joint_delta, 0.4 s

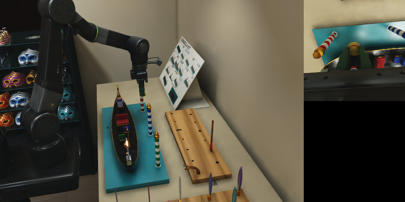R joints -32 28 88 0 63 32, 488 188 170, 0 0 -100, 0 -100 0, 20. Torso joints 477. Base. Camera 353 -1007 805, 13 86 -50, 98 -18 -5

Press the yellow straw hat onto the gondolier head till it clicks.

R427387578501537573480 B500500500
